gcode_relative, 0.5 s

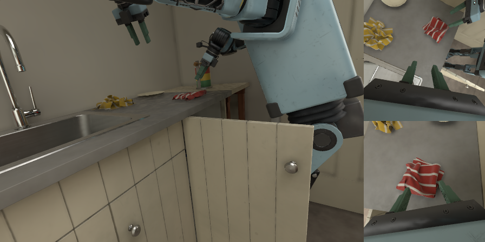R 396 -53 1014, 57 14 -81, 25 -97 1, 72. L 456 266 1185, 9 -46 -88, -98 -18 -1, 38. Base. Camera -75 843 1064, 55 -80 -26, -84 -53 -12

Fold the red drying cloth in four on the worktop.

T1 G91 G1 X22.7 Y18.8 Z-24.8 A1.4 B-4.9 C-15.9 S74.9
